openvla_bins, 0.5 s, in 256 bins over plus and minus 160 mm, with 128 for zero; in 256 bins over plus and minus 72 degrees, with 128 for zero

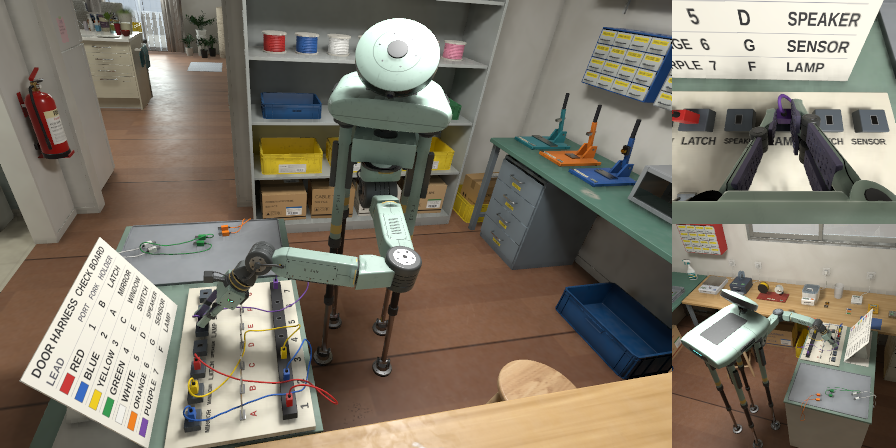R -356 253 1036, -68 68 28, -21 -54 82, 17. Base. Camera 861, 7 -84 -54

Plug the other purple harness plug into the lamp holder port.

127 130 128 129 131 124 1 128 128 128
